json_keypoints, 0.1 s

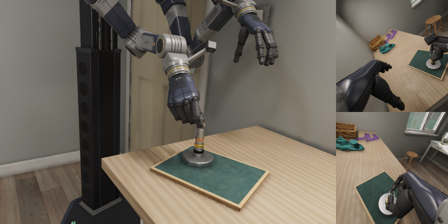R 554 -161 105, 37 24 -90, 55 -84 0, 6, tips 18 31 107, 18 61 108, 7 44 64, -10 42 57, -22 41 51. L 548 69 260, 3 -10 -99, -91 41 -7, 96, tips 15 12 123, 21 -106 124, 4 -106 125, -13 -107 122, -28 -104 102. Base. Camera 888 -683 323, -62 73 -29, 75 66 6
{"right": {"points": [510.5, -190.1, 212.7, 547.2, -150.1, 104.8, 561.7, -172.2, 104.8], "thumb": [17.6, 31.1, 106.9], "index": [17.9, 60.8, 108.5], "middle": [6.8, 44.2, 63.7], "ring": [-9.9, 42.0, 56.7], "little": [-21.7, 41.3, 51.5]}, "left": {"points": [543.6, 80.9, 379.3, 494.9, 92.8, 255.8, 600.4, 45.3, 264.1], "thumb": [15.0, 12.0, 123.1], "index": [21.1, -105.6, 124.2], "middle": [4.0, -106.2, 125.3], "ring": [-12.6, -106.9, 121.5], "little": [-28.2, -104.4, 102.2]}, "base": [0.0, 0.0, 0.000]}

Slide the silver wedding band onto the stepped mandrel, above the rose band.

{"right": {"points": [511.1, -190.7, 211.7, 549.4, -153.2, 103.9, 560.4, -170.0, 103.8], "thumb": [17.6, 37.1, 103.9], "index": [18.9, 52.8, 104.5], "middle": [6.7, 44.2, 63.6], "ring": [-10.0, 42.3, 56.6], "little": [-21.3, 41.3, 51.4]}, "left": {"points": [543.4, 80.9, 379.1, 495.0, 92.8, 255.6, 600.5, 45.3, 264.0]}, "base": [-0.1, 0.1, 0.000]}
